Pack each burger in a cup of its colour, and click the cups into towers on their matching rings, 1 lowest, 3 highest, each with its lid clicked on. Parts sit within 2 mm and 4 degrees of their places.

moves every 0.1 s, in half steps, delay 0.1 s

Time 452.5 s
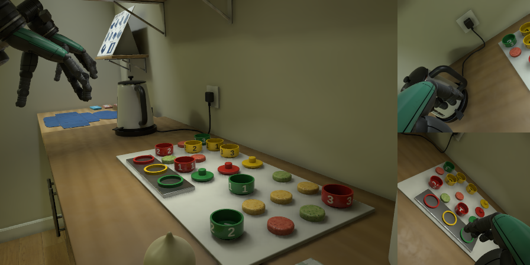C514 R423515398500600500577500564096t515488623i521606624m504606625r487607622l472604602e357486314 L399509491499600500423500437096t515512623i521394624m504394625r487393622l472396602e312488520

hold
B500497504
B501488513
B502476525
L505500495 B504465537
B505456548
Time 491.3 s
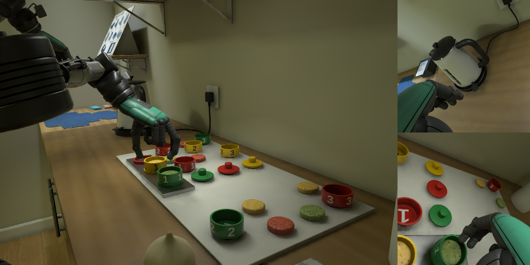C514 R470551412500600500600500490059t515510624i524584625m506584625r490541566l479539559e448503329 L386507486499600500449500414096t515512623i521394624m504394625r487393622l472396602e299488493

R568500465e472474471
R583500457
R597498451500500500500
R604498448
R606498448
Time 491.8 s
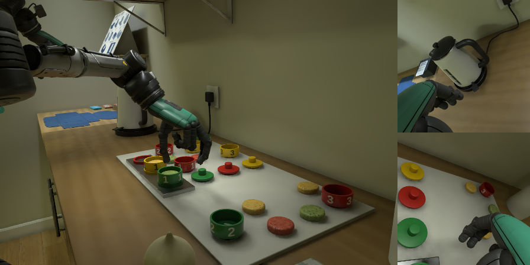C514 R490551402499600500600501490061t515509624i524584625m506585625r490541566l479539559e441497323 L386507486499600500449500414096t515512623i521394624m504394625r487393622l472396602e299488493

R606500448
R606500448
R606500448
R606500448
R606500448
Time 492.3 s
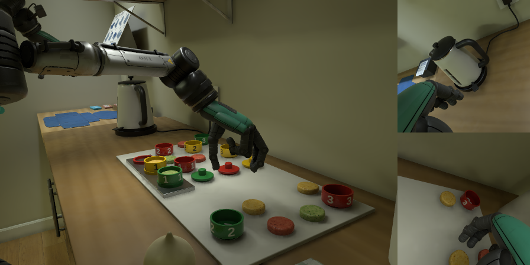C514 R517551389499600500600501490061t515509624i524584625m506585625r490541566l479539559e440496322 L386507486499600500449500414096t515512623i521394624m504394625r487393622l472396602e299488493

R606500448
R604504450
R597516455
R582528463498500500500
R555538477
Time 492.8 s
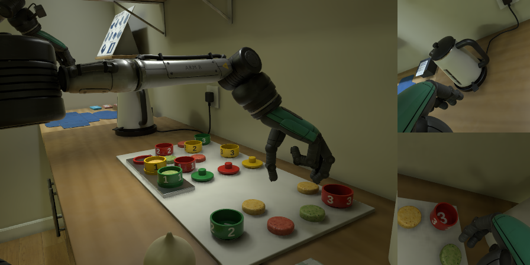C514 R543553376500600500600500490061t515509624i524584625m506585625r490541566l479539559e447504328 L386507486499600500449500414096t515512623i521394624m504394625r487393622l472396602e299488493

R531542488
R511528494
hold
hold
hold
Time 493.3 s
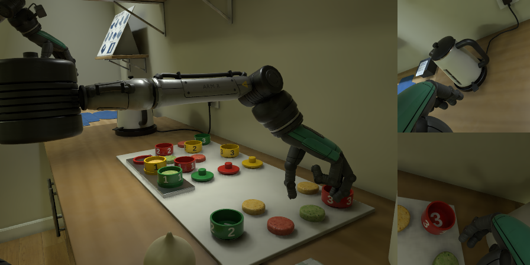C514 R549560373500600500600500490061t515509624i524584625m506585625r490541566l479539559e451509332 L386507486499600500449500414096t515512623i521394624m504394625r487393622l472396602e299488493

R500518502t500503500i500497500m500497500
R500536502t500505500i500495500m500495500
R500544502i500495500m500495500
R500536502t500504500i500495500m500495500
R500522500t500504500i500495500m500495500
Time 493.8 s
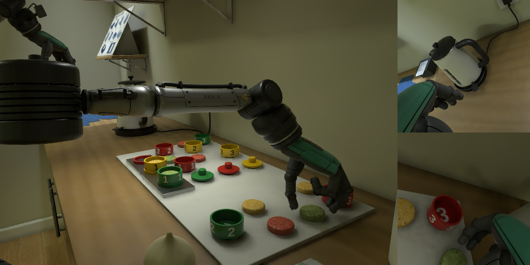C514 R549566373500600500600500490051t515513624i524580625m506580625r490541566l479539559e451509332 L387507486499600500449500414096t515512623i521394624m504394625r487393622l472396602e299488493

Rt500504500i500495500m500495500
Rt500504500i500496500m500495500
Rt500504500i500496500m500495500
Rt500499500i500501500m500495500
Rt500502500i500499500m500499500
Rt501507499i500498500m500499499r500500497l500501498
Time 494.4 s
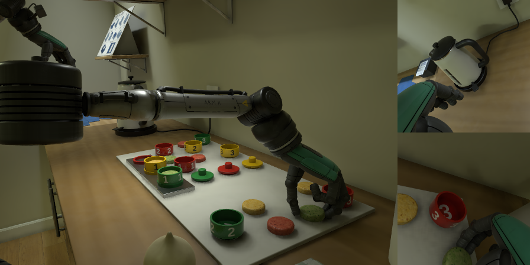C514 R549568373500600500600500490042t515517625i524574625m506572626r490541566l479539559e451510332 L387507486499600500449500414096t515512623i521394624m504394625r487393622l472396602e299488493

R500496500l500500497
R496480501t500507499i500497500m500497499r500500497
R490462497i500496499r500500497l500500498
R466452488m500496499l500501498
R441454481r499500497
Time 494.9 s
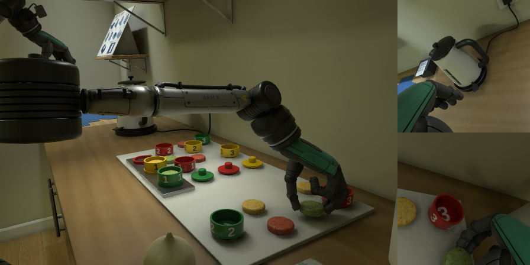C514 R548565373500600500600500490039t515519624i524573625m506573625r491541563l479539556e450508332 L387507486499600500449500414096t515512623i521394624m504394625r487393622l472396602e299488493

R418468474
R406482472502500500500r500501498l500501499e434438442
R399496469
R399500471
R406502472
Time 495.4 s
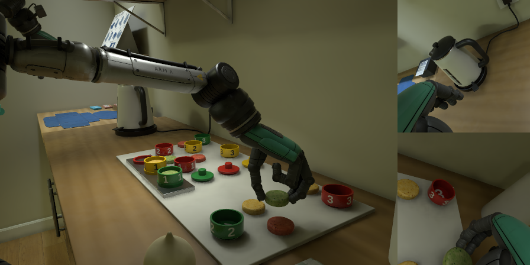C514 R528558368501600500600499490038t515519624i524572625m506572625r490541559l478541554e436493319 L386507486499600500449499414096t515512623i521394624m504394625r487393622l472396602e299488493

R414500477
R431500481
R450500486
R473502491
hold
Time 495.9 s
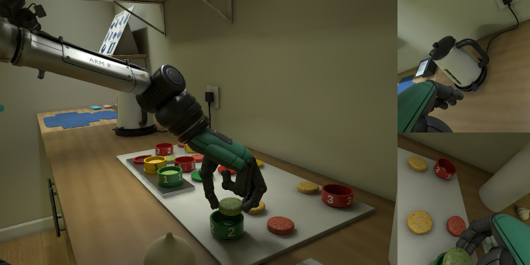C514 R509558362501600500600499490037t515520624i524572625m506571625r490542559l478541554e421485312 L386507486499600500449500414096t515512623i521394624m504394625r487393622l472396602e299488493

hold
hold
R502510502
R502518504
R502516502
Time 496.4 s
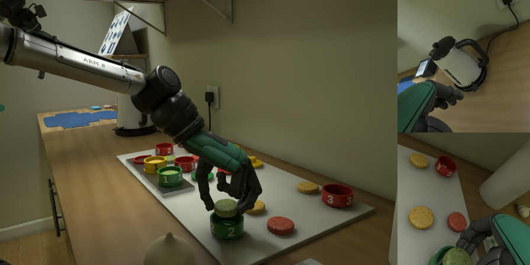C514 R508559362500600500600500490037t515520624i524572625m506571625r490542559l478541554e420484311 L386507486499600500449500414096t515512623i521394624m504394625r487393622l472396602e299488493

hold
hold
hold
Rt499494500i500503500m500502500
Rm501503501
Ri499503501m501503501
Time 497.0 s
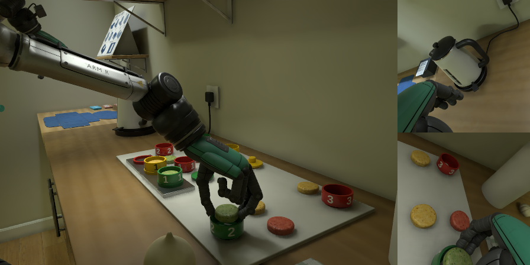C514 R508561362500600500600500491040t514517624i524573625m506572625r490542559l478541554e421485312 L386507486499600500449500414096t515512623i521394624m504394625r487393622l472396602e299488493

Rt499494500i499503501m500503501
Rt499495500i499503500
Rt499496500i499503500m499502500
Rt500497500i499503500m499502500
Ri499503500m499502500
Rt500498500i499503500m499502500
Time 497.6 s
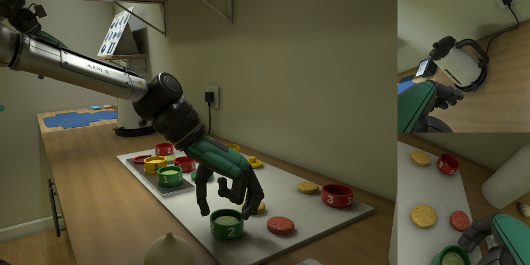C514 R508561362500600500600500491055t513509624i522579626m506577626r490542559l478541554e421485312 L386507486499600500449500414096t515512623i521394624m504394625r487393622l472396602e299488493

Rt500498500i499503500m499502500
Ri499503500m499502500
Rt500498500i499503500m499502500
Rt502501500i503503500m502506499r500497504l501497504
R498502500t502501500m502506499
R498506500
R498516500r500500502l500500501
